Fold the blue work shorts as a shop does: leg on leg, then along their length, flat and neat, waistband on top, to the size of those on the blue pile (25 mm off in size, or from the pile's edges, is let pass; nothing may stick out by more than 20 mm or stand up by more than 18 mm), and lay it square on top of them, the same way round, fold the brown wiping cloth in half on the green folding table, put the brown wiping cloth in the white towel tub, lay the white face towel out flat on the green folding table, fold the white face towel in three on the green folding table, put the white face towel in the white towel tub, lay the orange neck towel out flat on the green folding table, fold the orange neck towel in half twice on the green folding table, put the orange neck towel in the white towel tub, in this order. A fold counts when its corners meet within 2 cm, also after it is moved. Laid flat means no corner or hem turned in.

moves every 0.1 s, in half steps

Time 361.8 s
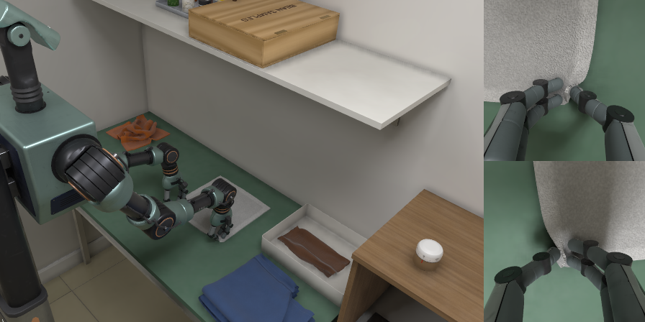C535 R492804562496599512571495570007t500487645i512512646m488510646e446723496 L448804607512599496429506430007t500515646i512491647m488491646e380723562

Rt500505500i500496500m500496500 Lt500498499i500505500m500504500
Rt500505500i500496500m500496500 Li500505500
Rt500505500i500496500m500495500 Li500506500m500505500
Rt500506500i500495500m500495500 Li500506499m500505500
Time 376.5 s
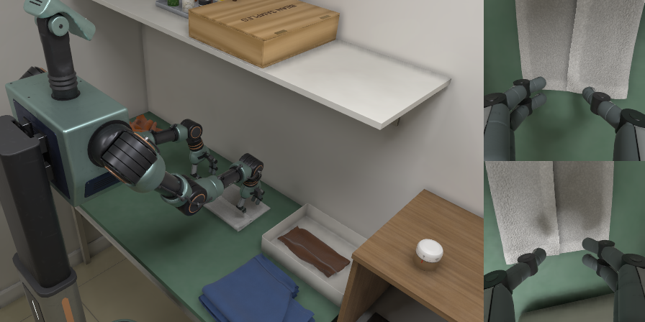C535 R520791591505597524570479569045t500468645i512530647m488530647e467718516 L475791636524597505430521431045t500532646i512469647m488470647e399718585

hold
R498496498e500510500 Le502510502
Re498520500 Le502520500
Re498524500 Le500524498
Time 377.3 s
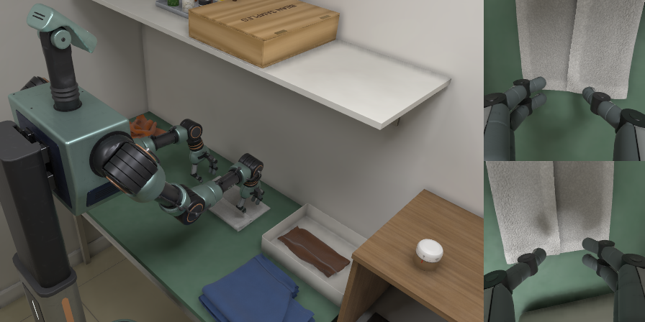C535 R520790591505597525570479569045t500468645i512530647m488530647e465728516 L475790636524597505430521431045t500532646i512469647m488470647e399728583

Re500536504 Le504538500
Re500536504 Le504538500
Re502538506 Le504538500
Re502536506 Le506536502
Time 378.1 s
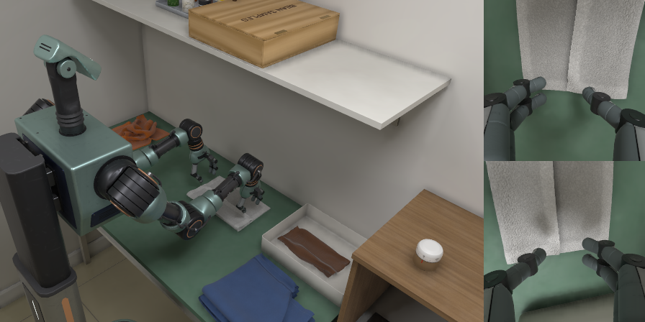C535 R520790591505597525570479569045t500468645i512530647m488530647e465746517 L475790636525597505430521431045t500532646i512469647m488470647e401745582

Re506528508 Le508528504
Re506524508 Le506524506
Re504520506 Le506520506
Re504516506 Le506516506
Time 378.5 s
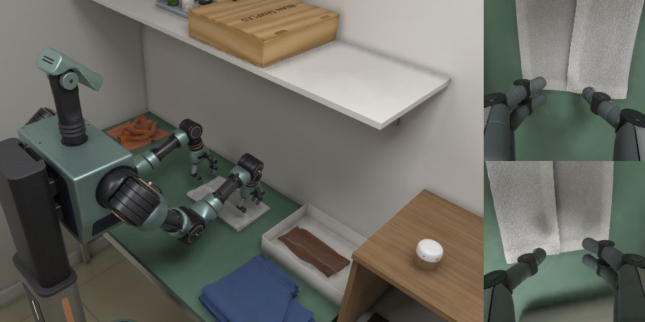C535 R520790591505597525570479569045t500468645i512530647m488530647e465752519 L475790636524597505430521431045t500532646i512469647m488470647e402752583

R498500498 L500500498
Re504508504 Le504508504
hold
hold
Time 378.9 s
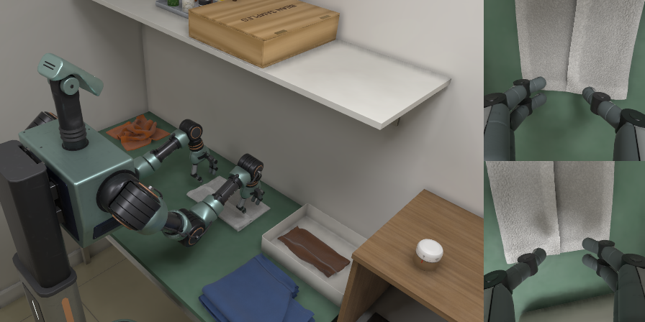C535 R520791591505597524570479569045t500468645i512530647m488530647e465754519 L475791636524597505430521431045t500532646i512469647m488470647e402754583

hold
hold
R498502500498500500500t500503500i500496500m500496500 L498502498500502502500t500496500i500503500m500504500
R498506500496500502500t500505500i500495500m500495500 L500506498498500504500t500494500i500505500m500505500
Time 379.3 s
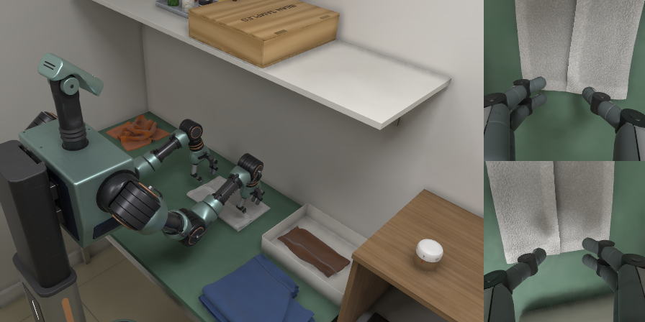C535 R520791591505597524570480569044t500469645i512530647m488530647e465754519 L475791636524597504430520432044t500531646i512470647m488470647e403754583

R498510502492500504500i500495500m500495500 L502510498496500508500m500505500
R496514502488500506500t500501500i500499500m500499500 L502514498494500512500t500498500i500501500m500501500
R496516504486500508500t500505499i500495499m500495499 L502516496494500514500t500494498i500504499m500505499
R496518504486502508500t500502500i500499500m500499500 L502518496492500514500t500499500i500502500m500501500
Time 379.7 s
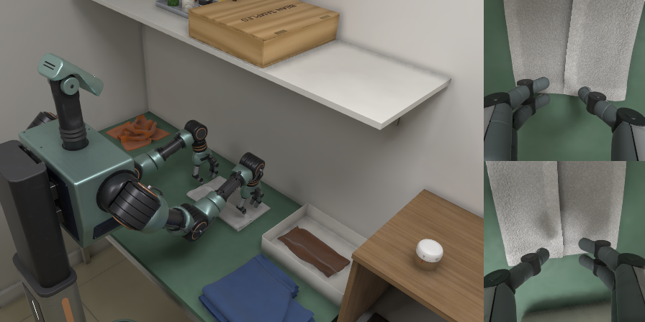C535 R519794592500599516570489570035t500473645i512525647m488526647e468750522 L476794636516599501429512431034t500525645i512474646m488475647e405750586

R496518502486502508500t500506499i500495499m500495499 L504518496492500514500
R494518502484500508500t500500501i500501500m500501500 L502518496492500516500
R496516502486500506500m500501500 L502516494494500514500t500501500
R496514502488500506500 L502514496494500512500
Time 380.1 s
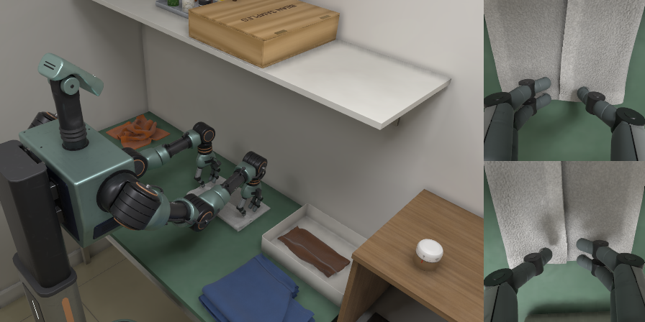C535 R519798592495600506571499570030t500476645i512523646m488523646e472744527 L476798635506600495428501431033t500525646i512475646m488476647e410743590

R496510500492500504500t500499500 L500510496496500510500
R496504500494500502500 L498504498498500506500
R496502498 L498502496
R498500498 L498500498
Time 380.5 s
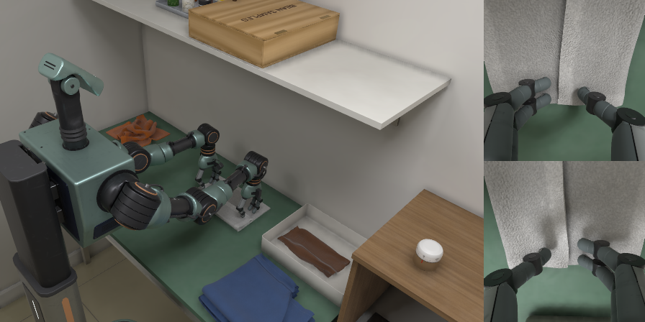C535 R518800593493600499571506570033t500475646i512524646m488524646e474740529 L477800635499600492428494431033t500525645i512475646m488476647e412739592

R500502498 L498502498
R500504498 L498504498
R498504498 L498504498
R498506498 L498504498
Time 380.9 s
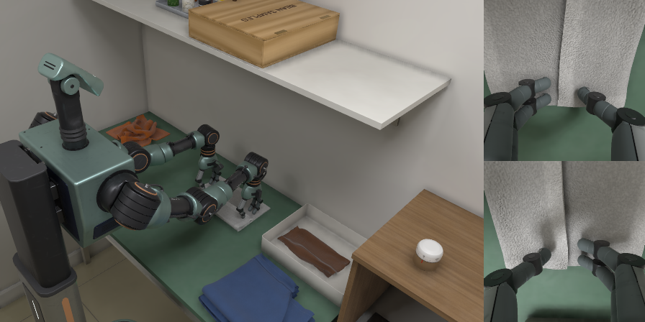C535 R518801593493600499571506570033t500475646i512524646m488524646e474740529 L477801635499600492428494431033t500525645i512475646m488476647e412739592

R498504498 L498504498
R498502498 L498504498
R498502498 L496502498
L496500498
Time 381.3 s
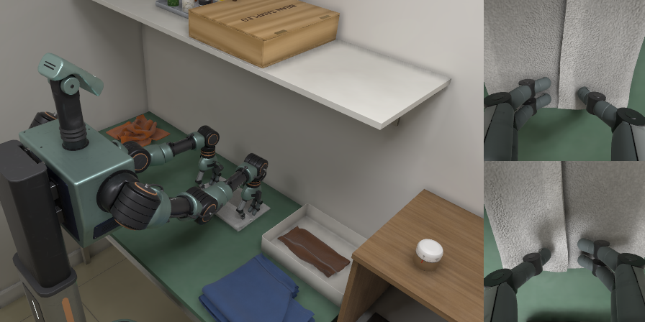C535 R518803593493600499571506570033t500475646i512524646m488524646e475739529 L477803635500600492428494431033t500525645i512475646m488476647e412739592

L498500498
hold
hold
R496500496t500496500i500504500m500504500 L496498496t500505500i500496500m500495500
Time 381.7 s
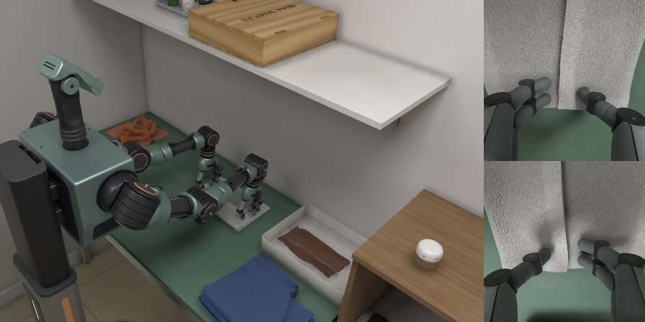C535 R518803593493600499571506570033t500474646i512524646m488524646e475739529 L477803635500600492428494431033t500525645i512475646m488476647e412739592

L494498494t500512500i500490500m500488500
R494500494 L492500494t500514500m500487500
R494500494 L494500494t500512500m500488500
Rt500498500m500502501 L494500494t500508500m500490500
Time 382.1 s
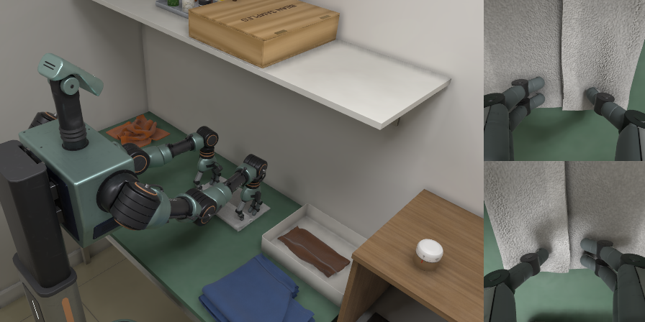C535 R518803592493600500571505570040t500471645i512528646m488528646e474741528 L476803634500600492428494431054t500538645i512467646m488467646e411741591

R498500498500500502500 L494500494t500504500
L494500496t500496500i500503500m500502500
L494500496t500487498i500509499m500511499
Lt500481497i500514498m500516498
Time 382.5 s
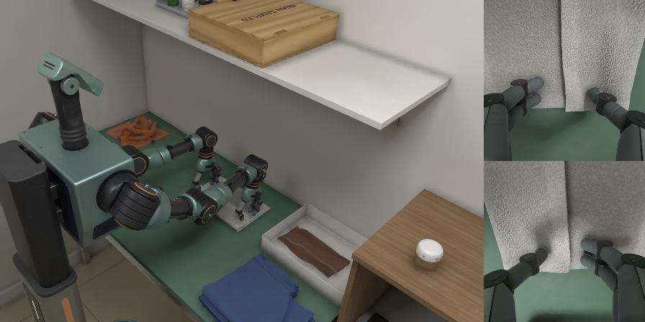C535 R518803592492600500571506570041t500470645i512528646m488528647e474740529 L475803633500600493428495431054t500537645i512468646m488464646e411742590

L496500496t500482496i500513497m500516497
Lt500490499i500509499m500511499
hold
Lt500500501m500503501
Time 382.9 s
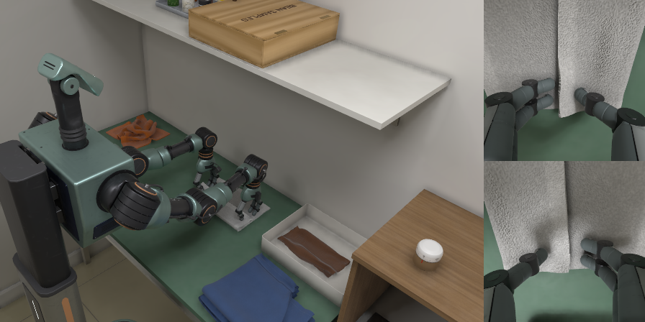C535 R518803592492600500571506570041t500470645i512528646m488528647e474740529 L475803633500600492428494431024t500521643i512481644m488479644e411743590

Lt500501501i500500501m500501501
Rt500500501 Lt500502501
Lt500505501i500496501m500497501
Lt500510502i500489502m500490502
Lt500513502i500485501m500486501
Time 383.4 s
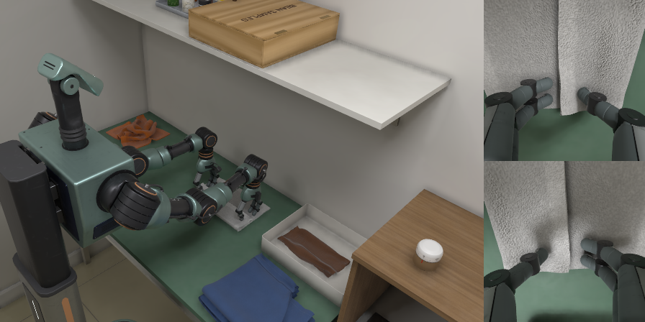C535 R518803592492600500571506570040t500471646i512528646m488528647e474740529 L475803633500600492428494431030t500525644i512478646m488478646e411743590

Rt500500499 Lt500512502i500487501m500486501
Lt500510500i500490500m500487500
Lt500507500i500493500m500490500
Lt500505500i500494500m500491501
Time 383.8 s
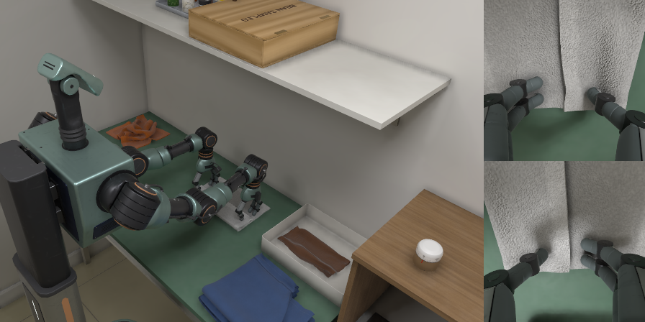C535 R518803592492600500571506570040t500471645i512528646m488528647e474740529 L475803633500600492428494431056t500538645i512465646m488465646e411743590

Lm500493501
Lt500501500i500499500m500497501
Lt500492499i500507500m500505500
Lt500484497i500513498m500511498
Lt500481496i500515498m500514498
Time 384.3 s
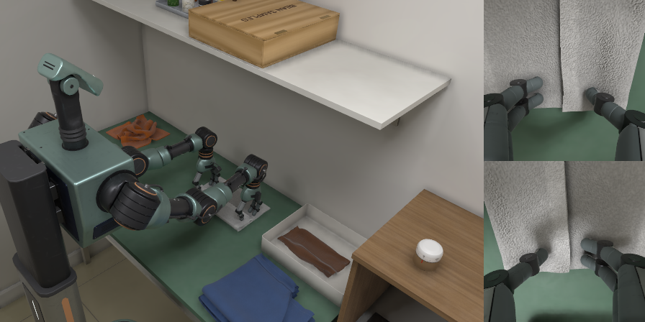C535 R518803592492600500571506570040t500471645i512528646m488528647e474740529 L475803633500600493428495431048t500533645i512468646m488467646e411743590

Lt500487497
Lt500495500
Rt500500501 Li500503501m500504501
Lt500501502i500501501m500502501
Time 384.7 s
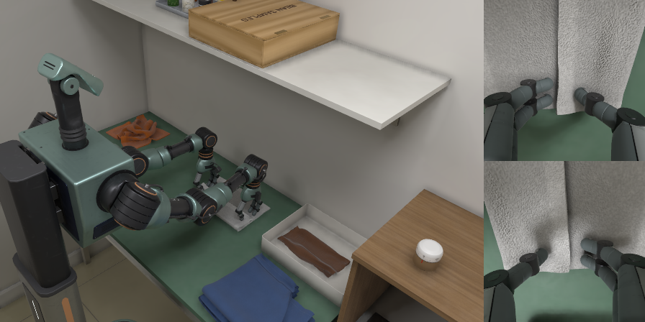C535 R518803592492600500571506570040t500471646i512528646m488528647e474740529 L475803633500600492428494431026t500521643i512479645m488478645e411743590

Lt500502502m500501501
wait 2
R496498496 L500496500t500502501
R496496496 L502494502t500504501i500497501m500498501
R496494496t500500499m500500499 L504494504t500506501i500495501m500495501
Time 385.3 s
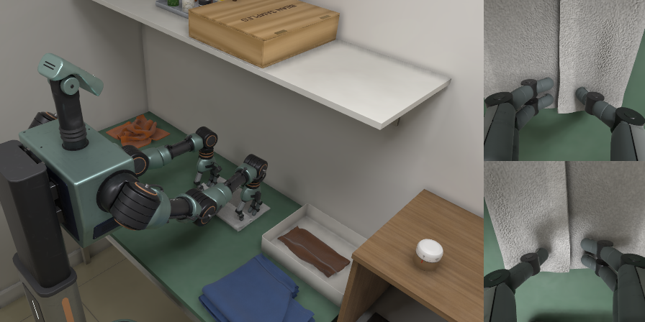C535 R517803592492600500571506570041t500471646i512528646m488529647e474741528 L475803633499600492428494431028t500523645i512478646m488478646e411742590

R496494496 L504492504i500494501m500494501
R496494496 Lt500504500
Rm500499500
hold
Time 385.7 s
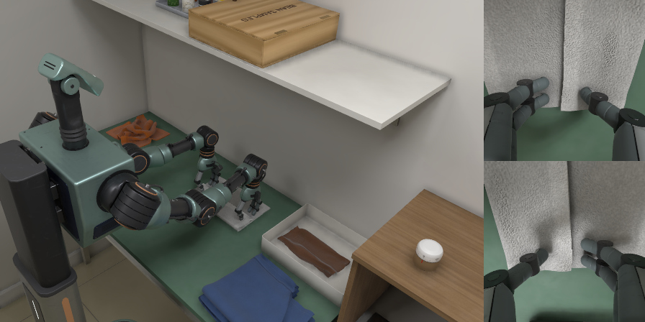C535 R517802591492600499571506570040t500471645i512528646m488528646e473741528 L476802634500600492428494431039t500529645i512473647m488473647e412741591

hold
hold
L498498498498500502500
R496498498498500500500 L496498496
R496496496496500502500 L494496494498500502500
